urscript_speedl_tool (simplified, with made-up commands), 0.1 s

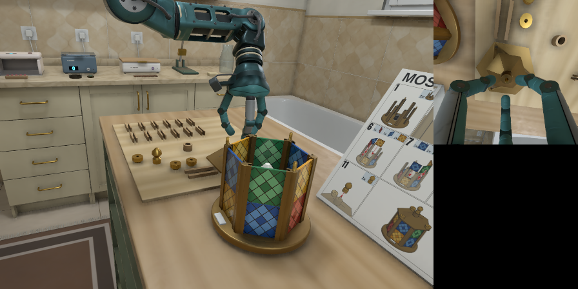R 78 237 645, 0 100 0, -9 0 100, 41, tips 0 -29 153, 25 14 152, -25 14 153. Base. Camera 324, 3 39 92, 100 -7 0

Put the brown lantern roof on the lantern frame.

speedl(in_tool([0.001, 0.004, 0.074, -0.02, 0.04, 0.00]), a=5)
rq_move(184)
set_thumb([0.000, 0.000, 0.000])
set_index([0.000, 0.000, 0.000])
set_middle([0.000, 0.000, 0.000])
set_base([0.000, 0.000, 0.00])
